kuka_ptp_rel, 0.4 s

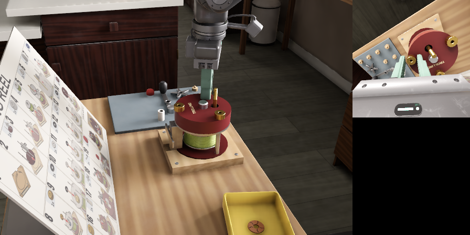R joints -15 42 85 0 53 -168, 569 72 122, -1 0 -100, -5 100 0, 26. Torso joints 471. Camera 480 811 515, 17 -83 -53, -98 -21 1

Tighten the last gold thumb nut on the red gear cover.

PTP_REL {A1 -0.05, A2 -0.04, A3 0.03, A4 -0.04, A5 0.08, A6 -0.19}
GRIP(0.3)
